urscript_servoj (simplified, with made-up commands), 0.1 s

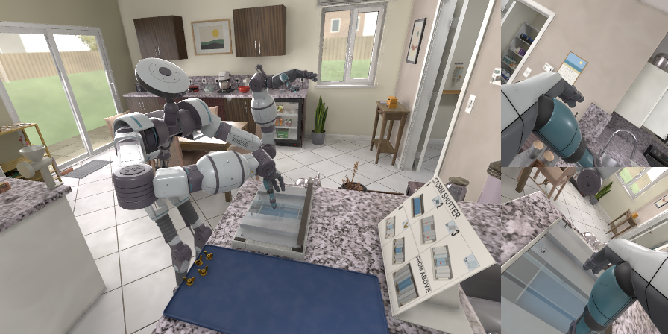R joints 113 35 -94 101 108 -50 -54, 689 47 112, 25 8 -97, -28 96 0, 119, tips 21 -12 152, 34 126 155, 9 130 155. L joints 72 33 8 135 17 -95 83, 654 373 563, 90 -35 -24, -42 -85 -33, 119, tips 21 14 152, 30 -130 154, 6 -130 154. Torso joints 480. Base. Camera 1141 -798 731, -52 74 -44, 83 56 -5
right: servoj([1.9731, 0.6194, -1.6450, 1.7577, 1.8822, -0.8703, -0.9355])
right: rq_move(0)
right: set_thumb([0.021, -0.012, 0.152])
right: set_index([0.034, 0.126, 0.155])
right: set_middle([0.009, 0.130, 0.155])
left: servoj([1.2588, 0.5787, 0.1404, 2.3504, 0.3024, -1.6619, 1.4456])
left: rq_move(0)
left: set_thumb([0.021, 0.014, 0.152])
left: set_index([0.030, -0.130, 0.154])
left: set_middle([0.006, -0.130, 0.154])
set_torso([0.480])
set_base([0.000, 0.000, 0.0000])

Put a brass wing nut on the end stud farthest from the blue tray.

right: servoj([1.9696, 0.6509, -1.6395, 1.7752, 1.8901, -0.8842, -0.9371])
right: rq_move(39)
right: set_thumb([0.021, 0.001, 0.153])
right: set_index([0.034, 0.119, 0.155])
right: set_middle([0.009, 0.121, 0.155])
left: servoj([1.2601, 0.5786, 0.1389, 2.3512, 0.3016, -1.6633, 1.4462])
set_base([0.000, 0.000, 0.0002])
